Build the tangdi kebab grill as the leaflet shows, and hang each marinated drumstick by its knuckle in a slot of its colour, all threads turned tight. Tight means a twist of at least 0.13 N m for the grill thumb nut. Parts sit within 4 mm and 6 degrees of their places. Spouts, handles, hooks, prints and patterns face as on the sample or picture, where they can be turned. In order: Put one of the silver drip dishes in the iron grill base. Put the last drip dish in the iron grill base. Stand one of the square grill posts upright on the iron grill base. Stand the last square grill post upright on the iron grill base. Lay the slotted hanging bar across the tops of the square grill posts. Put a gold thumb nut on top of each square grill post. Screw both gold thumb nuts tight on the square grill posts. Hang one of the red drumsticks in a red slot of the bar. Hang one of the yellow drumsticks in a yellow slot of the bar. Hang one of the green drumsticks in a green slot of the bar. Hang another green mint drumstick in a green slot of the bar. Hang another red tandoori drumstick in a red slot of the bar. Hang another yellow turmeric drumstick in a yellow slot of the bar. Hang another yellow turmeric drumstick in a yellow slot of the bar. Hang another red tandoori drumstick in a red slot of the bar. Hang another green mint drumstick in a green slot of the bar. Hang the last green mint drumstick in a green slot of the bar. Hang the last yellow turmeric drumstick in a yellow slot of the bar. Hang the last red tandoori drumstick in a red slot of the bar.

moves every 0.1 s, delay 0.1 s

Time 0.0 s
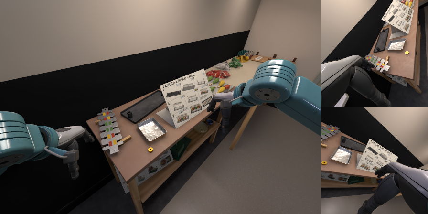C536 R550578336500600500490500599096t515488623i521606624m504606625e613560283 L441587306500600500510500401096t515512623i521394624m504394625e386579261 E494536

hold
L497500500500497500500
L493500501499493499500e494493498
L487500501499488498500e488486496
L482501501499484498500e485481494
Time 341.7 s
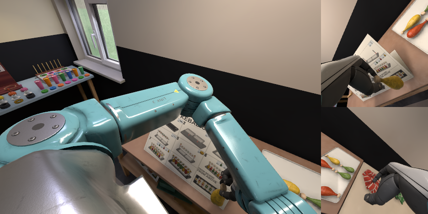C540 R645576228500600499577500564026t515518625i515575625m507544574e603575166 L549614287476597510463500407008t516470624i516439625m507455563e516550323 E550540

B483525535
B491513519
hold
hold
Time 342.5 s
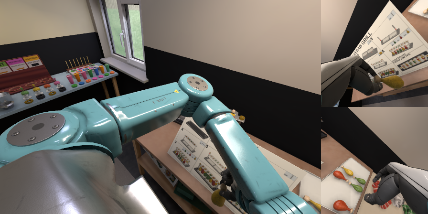C540 R645576228500600500577500564026t515518625i515575625m507544574e604575163 L549614287476597510462500407008t516470624i516439625m507455563e520550322 E550540

hold
hold
hold
L495488501e500486502
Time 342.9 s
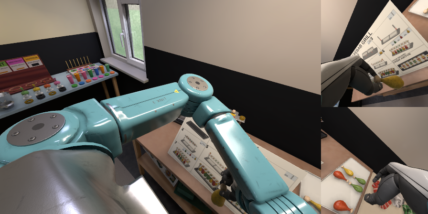C540 R645576228500600500577500564026t515518625i515575625m507544574e604575163 L549614287476597510463500407008t516470624i516439625m507455563e520550322 E550540

L490475502e500468502
L484462502e497450503
L479455503501501501500e493437501
L478450503e487431498
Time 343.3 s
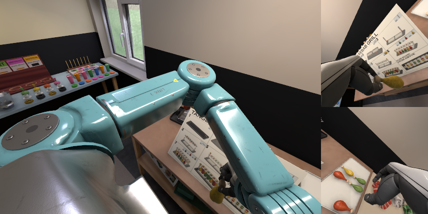C540 R645577228500600500577500564026t515518625i515575625m507544574e603575163 L544603288477597510462501407008t516470624i516439625m507455563e518532323 E550540

L477449503e479431497
L477449504e471432494
L477449504e464435491
L477449505501500502500e458442492
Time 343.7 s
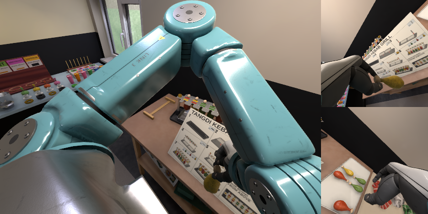C540 R645576228500600500577500564026t515518625i515575625m507544574e603575163 L534582290476597511462501408008t516470624i516439625m507455563e507504321 E550540

L477450508e450448492
L478453517e444460499
L478458526e443479512
L480468537501500501500
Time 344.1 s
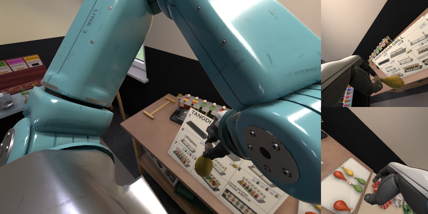C540 R645576228500600500577500564026t515518625i515575625m507544574e604575163 L524560297475596512461501408008t516470624i516439625m507455563e485488322 E550540

L483477546e447506524
L487487551501501501500e449511521
L489494553501501501500e455518521
L491499554e461525522
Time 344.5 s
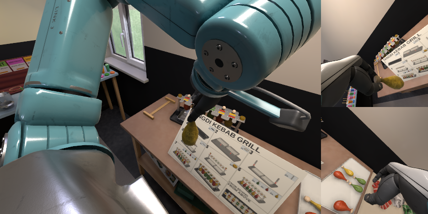C540 R645576228500600500577500564026t515518625i515575625m507544574e604575163 L518553314474596512461501408008t516470624i516439625m507455563e464492332 E550540

L492502555502500501500e466527520
L494506555e470528517
L496511554e475528515
L500517553502501500500e482529514
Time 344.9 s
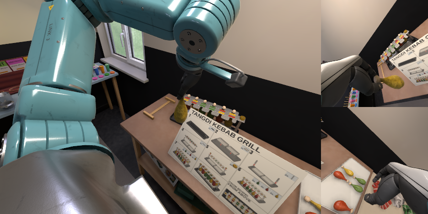C540 R645576228500600500577500564026t515518625i515575625m507544574e604575163 L515554336473595513460502408008t516470624i516439625m507455563e451504339 E550540

L503523551e489529513
L506530547
L509535543
L512539539502501501500
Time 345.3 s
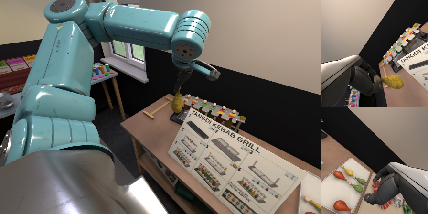C540 R645576228500600500577500564026t515518625i515575625m507544574e604575163 L516565357473595514460502408008t516470624i516439625m507455563e448515344 E550540

L513541537e510523510
L514542536e513522509
L514542536e515522508
L514542535e516522507
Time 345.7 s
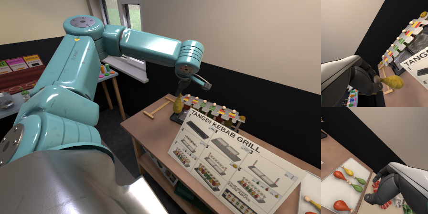C540 R645576228500600500577500564026t515518625i515575625m507544574e604575163 L521581372472595515459503409008t516470624i516439625m507455563e453523347 E550540

L514542535
L514542535502501500500
L514541535
L514541535
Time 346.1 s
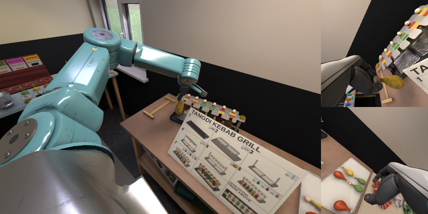C540 R645576228500600500577500564026t515518625i515575625m507544574e604575163 L525598387471594516459503409008t516470624i516439625m507455563e461531349 E550540

L515538534
L517529531
L518519527501501499500
L517511522e526509497
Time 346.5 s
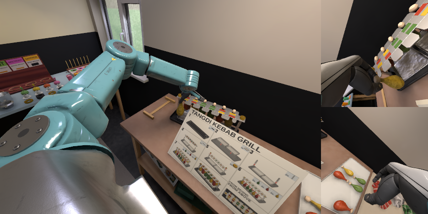C540 R645576228500600500577500564026t515518625i515575625m507544574e604575163 L531611401471594517459503409008t516470624i516439625m507455563e471538349 E550540

L514506516
L509502509
hold
hold
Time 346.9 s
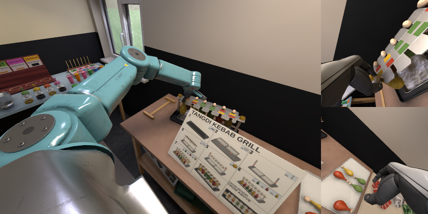C540 R645576228500600500577500564026t515518625i515575625m507544574e604575163 L535614407472594517458504409008t516470624i516439625m507455563e477540349 E550540

hold
hold
hold
hold
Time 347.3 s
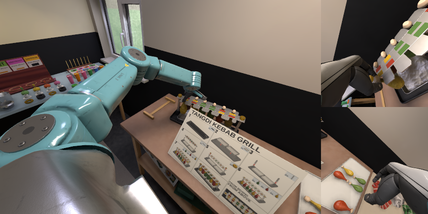C540 R645576228500600500577500564026t515518625i515575625m507544574e604575163 L536614407472594518458504409008t516470624i516439625m507455563e477540349 E550540

E494501
E474503
E443505
E410508
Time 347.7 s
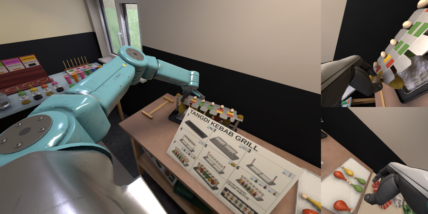C540 R645576237500600500573500569026t515518625i515575625m507544574e607575169 L525614409471594516463504407008t516470624i516439625m507455563e470540347 E547540

E381510
E361512
E352513
E354513
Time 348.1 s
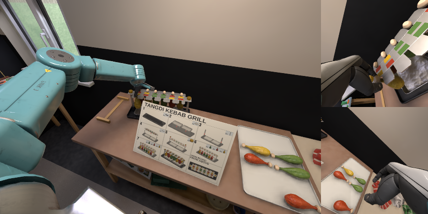C543 R622575307500600500530500595026t515518625i515575625m507544574e622574230 L434613399467594500514504401008t516470624i516439625m507455563e415539318 E518542

E368511
E391509
E424506
hold
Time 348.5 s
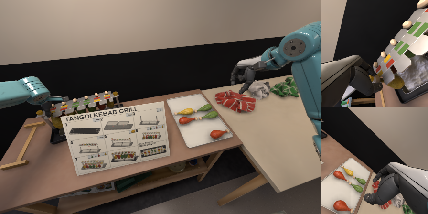C545 R562574360500600500475500597026t515518625i515575625m507544574e603573295 L353612339472594482564504423008t516470624i516439625m507455563e381538261 E486545

hold
hold
hold
hold
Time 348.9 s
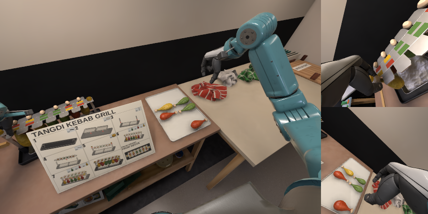C546 R548574366500600500466500594026t515518625i515575625m507544574e596573305 L343612324474594480571504430008t516470624i516439625m507455563e378538249 E480546

hold
hold
R504511501499499502500t500504500i500497500 L500502499
R508524502498498503500t500505499 L500504499t500495499i500505499
R513537504498497505500t500502500i500499500 Lt500498500i500502500
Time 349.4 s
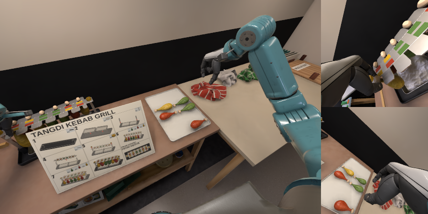C546 R550579366498600499464500593022t515521624i515573625m507544574e598575302 L343613324474594479571504430008t516470624i516439625m507455563e378539249 E480546

R515545505497496507500t500502500i500499500 Lt500501500i500499500
R516550505497496507500t500505499i500495499m500500499 Lt500501500
R516550505497496507500t500501500i500499500m500500501 Lt500502500i500498500
R517551505496496507500t500499500 Lt500502500i500498500
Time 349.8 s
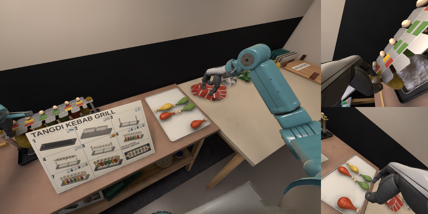C546 R556598368488599494459501591017t516525624i515570625m507544573e602582292 L343613324474594480571504430011t516472624i516438626m507455563e378539249 E480546

R517551505496496507500 L500498500t500506500i500492500m500500502
R517551505497496507500 L501491500i500492500m500499504
R516551504497496507500 L500483500m500500506
R516550504497497507500 L500480500i499497500m499500506
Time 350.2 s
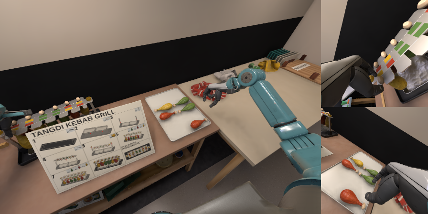C546 R562620370479597488453501588020t515522624i515571625m507544574e601588287 L343609324474594480571505430020t516477624i516430626m507454567e377537248 E480546

R515547505497497507500 L500482500m499501505
R512538504498497506500 L500489500m500501504
R508527503498497504500 Lm500502504
R505514501
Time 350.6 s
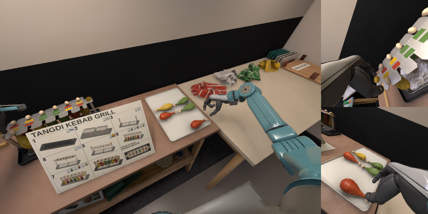C546 R567636372470594483450500586020t515522624i515571625m507544574e596590289 L343604324474594480571504430021t516478624i515429626m506456573e377535247 E480546

Lt499500500
R500500500
R500500500
hold
